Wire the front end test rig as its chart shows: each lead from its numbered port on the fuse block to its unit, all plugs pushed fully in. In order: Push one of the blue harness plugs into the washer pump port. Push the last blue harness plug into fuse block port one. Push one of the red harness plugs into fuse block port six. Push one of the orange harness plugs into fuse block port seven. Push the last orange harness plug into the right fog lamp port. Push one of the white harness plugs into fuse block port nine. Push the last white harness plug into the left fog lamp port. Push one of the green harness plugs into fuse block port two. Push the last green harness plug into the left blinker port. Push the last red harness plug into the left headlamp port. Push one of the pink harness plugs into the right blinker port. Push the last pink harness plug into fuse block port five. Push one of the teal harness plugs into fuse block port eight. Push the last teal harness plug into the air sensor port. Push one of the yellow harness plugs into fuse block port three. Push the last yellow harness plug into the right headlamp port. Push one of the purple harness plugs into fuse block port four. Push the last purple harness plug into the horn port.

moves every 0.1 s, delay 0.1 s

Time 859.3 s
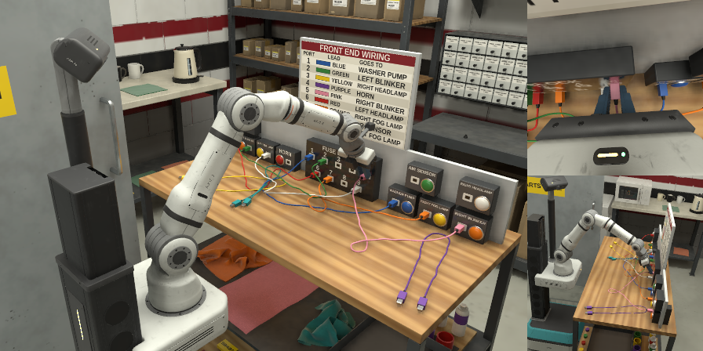C524 R583662607538584538571500429017e485586541

hold
hold
hold
hold
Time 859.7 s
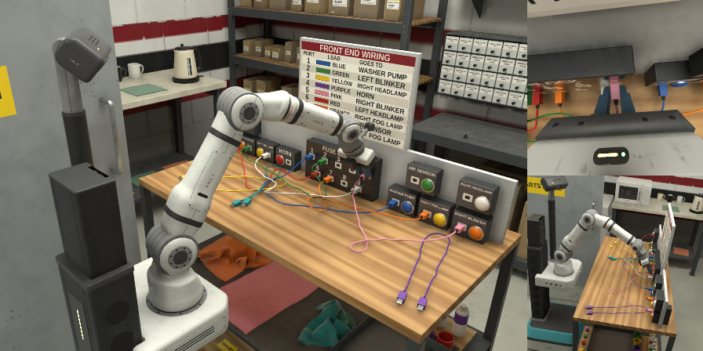C524 R583663607539583539571500429017e484585540

R500499500501500499500
hold
R499499500
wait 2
R500499501
R502499502
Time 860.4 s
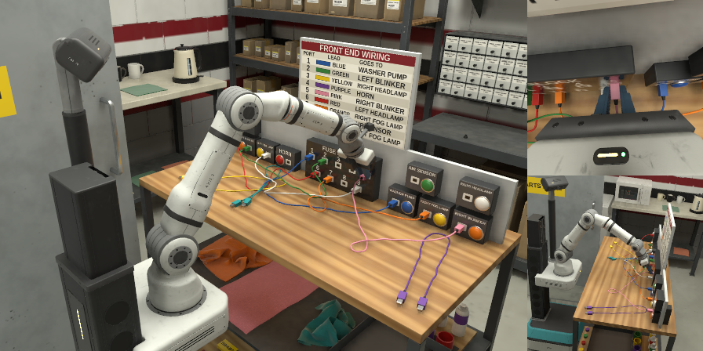C524 R583663607540583539570500429017e484585540

R504499504
R505499506
hold
R501500501501500499500
